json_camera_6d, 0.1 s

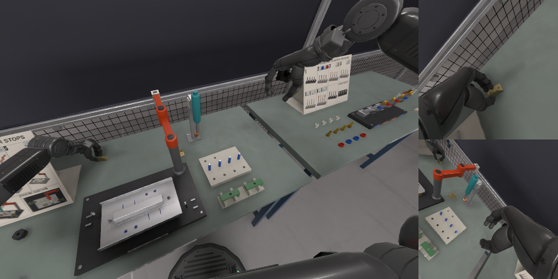R 209 -139 462, -1 68 73, -69 -53 49, 34, tips 15 23 125, 24 71 126, 6 72 126, -10 40 66, -21 39 59. L -527 80 714, 0 68 73, 16 72 -67, 16, tips 15 -32 124, 23 -62 126, 6 -63 125, -10 -40 66, -22 -39 59. Base. Head -9 47. Camera 615, 0 -68 -73
{"right": {"position": [0.209, -0.139, 0.462], "rotation": [-0.724, 0.503, -0.472, -0.689, -0.534, 0.490], "gripper": 0.034, "thumb": [0.015, 0.023, 0.125], "index": [0.024, 0.071, 0.126], "middle": [0.006, 0.072, 0.126], "ring": [-0.010, 0.040, 0.066], "little": [-0.021, 0.039, 0.059]}, "left": {"position": [-0.527, 0.080, 0.714], "rotation": [0.986, -0.121, 0.111, 0.164, 0.720, -0.674], "gripper": 0.016, "thumb": [0.015, -0.032, 0.124], "index": [0.023, -0.062, 0.126], "middle": [0.006, -0.063, 0.125], "ring": [-0.010, -0.040, 0.066], "little": [-0.022, -0.039, 0.059]}, "base": [0.000, 0.000, 0.000], "head": [-0.155, 0.819]}

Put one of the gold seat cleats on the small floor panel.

{"right": {"position": [0.210, -0.139, 0.462], "rotation": [-0.724, 0.503, -0.472, -0.689, -0.534, 0.490], "gripper": 0.034, "thumb": [0.015, 0.022, 0.125], "index": [0.024, 0.071, 0.126], "middle": [0.006, 0.072, 0.126], "ring": [-0.010, 0.040, 0.066], "little": [-0.021, 0.039, 0.059]}, "left": {"position": [-0.527, 0.085, 0.719], "rotation": [0.987, -0.119, 0.111, 0.163, 0.721, -0.674], "gripper": 0.016, "thumb": [0.015, -0.032, 0.124], "index": [0.023, -0.062, 0.126], "middle": [0.006, -0.062, 0.125], "ring": [-0.010, -0.040, 0.066], "little": [-0.021, -0.039, 0.059]}, "base": [0.000, 0.000, 0.000], "head": [-0.155, 0.819]}
